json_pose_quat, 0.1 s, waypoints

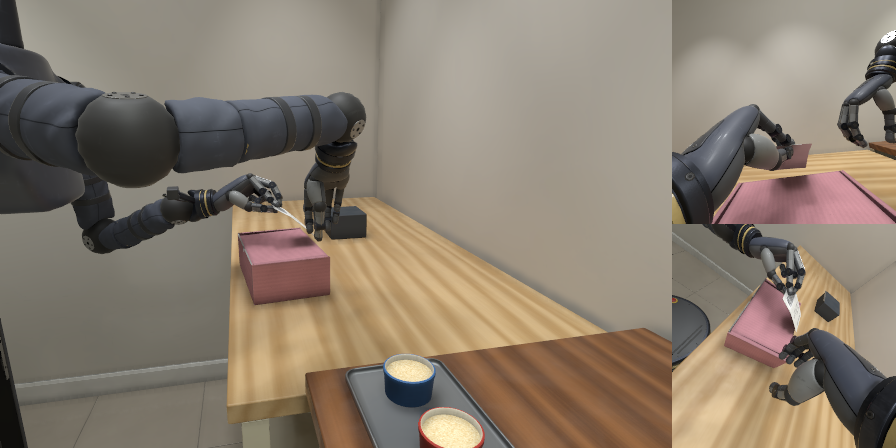R 564 -182 157, -5 -4 -100, 4 100 -4, 40, tips 15 19 124, 21 74 125, 4 74 125, -12 75 122, -27 77 109. L 513 -3 170, 78 -48 -40, -56 -24 -80, 0, tips 15 -39 124, 23 -49 125, 6 -54 123, -10 -42 57, -22 -42 52. Base. Camera 404 -914 357, 25 94 -25, 96 -26 0
{"right": {"position": [0.564, -0.182, 0.157], "rotation": [0.025, -0.020, -0.999, 0.020], "gripper": 0.040, "thumb": [0.015, 0.019, 0.124], "index": [0.021, 0.074, 0.125], "middle": [0.004, 0.074, 0.125], "ring": [-0.012, 0.075, 0.122], "little": [-0.027, 0.077, 0.109]}, "left": {"position": [0.513, -0.003, 0.170], "rotation": [0.136, -0.583, 0.602, -0.529], "gripper": 0.000, "thumb": [0.015, -0.039, 0.124], "index": [0.023, -0.049, 0.125], "middle": [0.006, -0.054, 0.123], "ring": [-0.010, -0.042, 0.057], "little": [-0.022, -0.042, 0.052]}, "base": [0.000, 0.000, 0.000]}

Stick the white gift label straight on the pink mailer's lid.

{"right": {"position": [0.565, -0.182, 0.157], "rotation": [0.028, -0.024, -0.999, 0.022]}, "left": {"position": [0.492, -0.005, 0.143], "rotation": [0.134, -0.586, 0.593, -0.535], "thumb": [0.017, -0.044, 0.123], "index": [0.023, -0.050, 0.125], "middle": [0.006, -0.053, 0.123], "ring": [-0.010, -0.043, 0.056], "little": [-0.021, -0.041, 0.052]}}
